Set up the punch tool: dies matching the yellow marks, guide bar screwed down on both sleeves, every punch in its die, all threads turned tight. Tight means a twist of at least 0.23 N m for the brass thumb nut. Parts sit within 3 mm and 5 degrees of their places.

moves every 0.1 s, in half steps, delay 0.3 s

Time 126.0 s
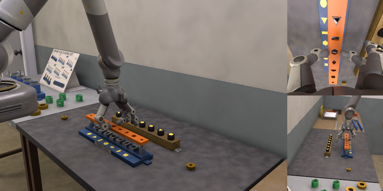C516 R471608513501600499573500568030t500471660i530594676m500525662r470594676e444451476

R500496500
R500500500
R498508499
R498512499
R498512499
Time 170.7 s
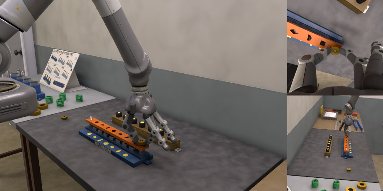C516 R500607480503600498582496443023t500476675i530612668m500522678r470607671e444455486

R500498500500542500500i500500499m500467485
R500500500500538500500r500497502
R500498500498536499500r500495503
R500498500498536499500
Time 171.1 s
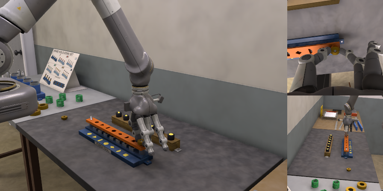C516 R500607480501600497544497410023t500476675i530602674m500522678r470608670e443457493

R500500500500536500500e498504510
R500498500500536500500
R500498500500536500500t500521492r500498501
R500500500500536500500
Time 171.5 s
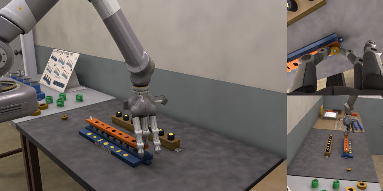C516 R500608480501600496520496402023t500476675i530601674m500522678r470604673e442459496

R500498500500536500500
R500498500500536500500
R500498500500532500500r500498501
R500498500500528500500
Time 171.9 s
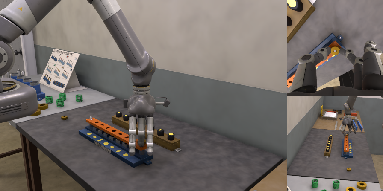C516 R500607480499600496489496401023t500476675i530601674m500522678r470602674e442461500

R500498500500520500500
R500498500500510500500
hold
hold
